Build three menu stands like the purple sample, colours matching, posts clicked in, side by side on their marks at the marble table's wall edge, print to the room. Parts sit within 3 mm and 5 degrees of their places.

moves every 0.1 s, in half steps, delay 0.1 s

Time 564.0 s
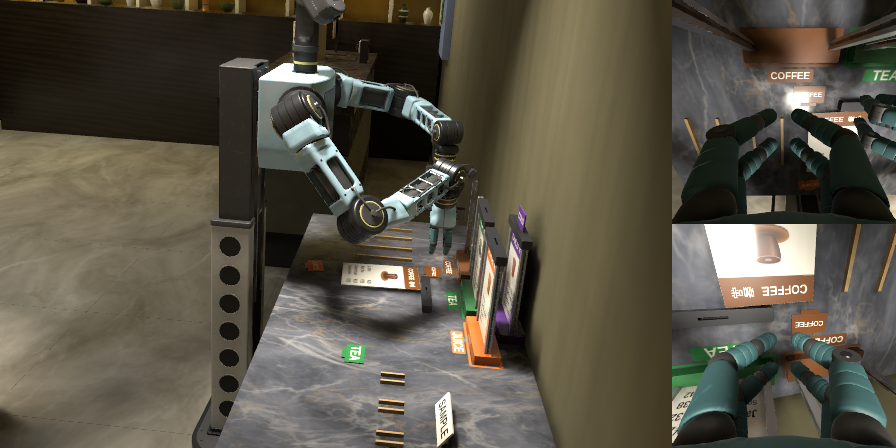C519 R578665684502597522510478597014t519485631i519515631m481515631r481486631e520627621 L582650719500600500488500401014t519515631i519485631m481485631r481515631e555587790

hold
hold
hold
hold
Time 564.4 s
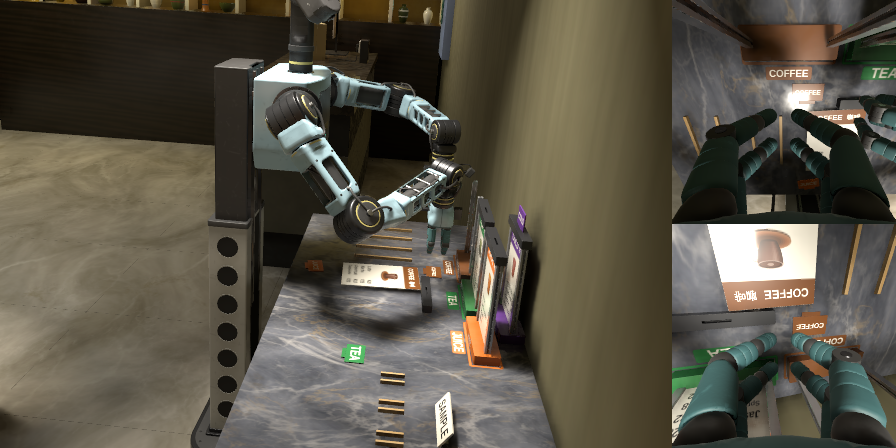C519 R578665683502597522510478597014t519485631i519515631m481515631r481486631e520627622 L582650718500600500488500401014t519515631i519485631m481485631r481515631e555587789

hold
hold
hold
hold
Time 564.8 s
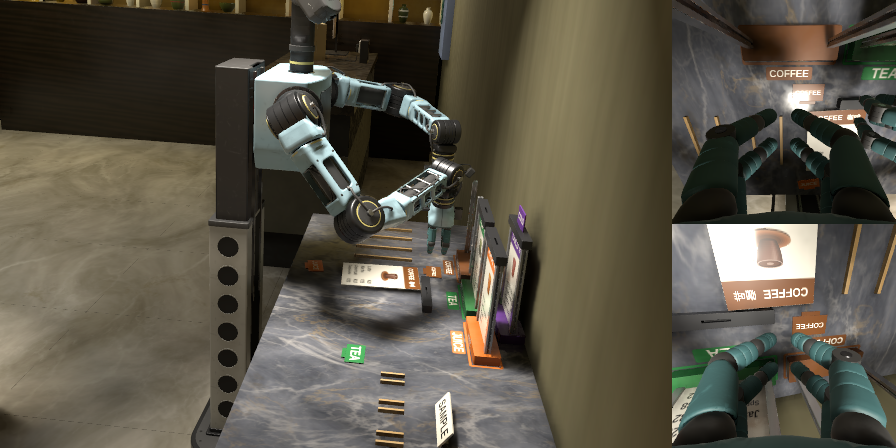C519 R578665683502597522510478597014t519485631i519515631m481515631r481486631e520627622 L582650718500600500488500401014t519515631i519485631m481485631r481515631e555587789

hold
hold
hold
R475494488492496498500 L469508494493502501500
R449490476484492496500 L438520488486506501500
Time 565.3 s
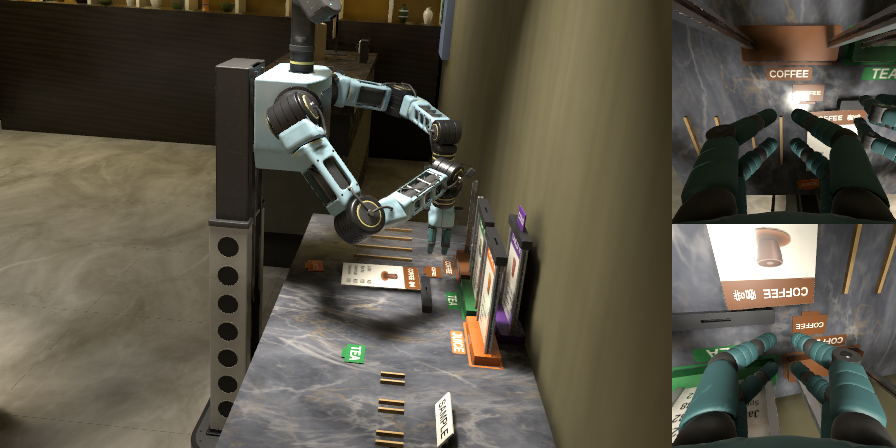C519 R578665683502597522510478597014t519485631i519515631m481515631r481486631e520627621 L582650718500600500488500401014t519515631i519485631m481485631r481515631e555587790

R413494463482488495500 L400538478478506502500
R385500456484490496500 L374552468477504503500
R365510454494492499500 L358560455477498503500
R361514454502496501500 L356564446482494504500
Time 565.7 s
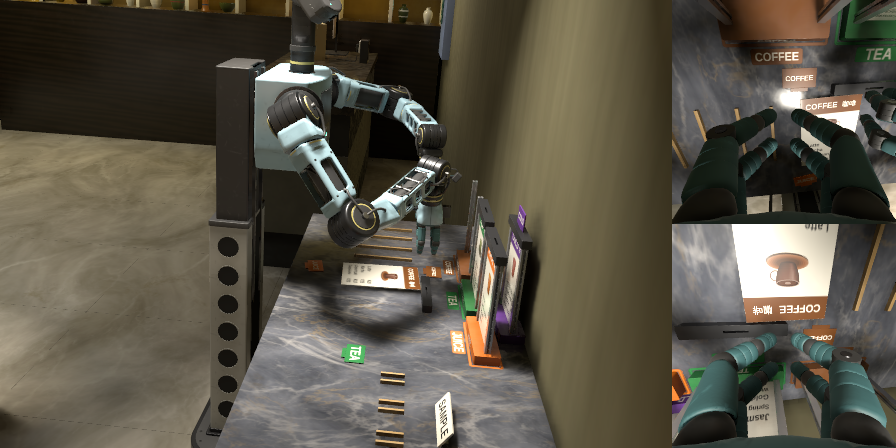C519 R565664678504599514504486599014t519485631i519515631m481515631r481486631e512629613 L567656715499599490485490402014t519515631i519485631m481485631r481515631e551592794

R373516461507500504500 L374558447485492503500
R394516468510502506500 L396548453486490504500
R422512479512504507500 L426534465487490502500
R448510487510502506500 L449524476490490501500
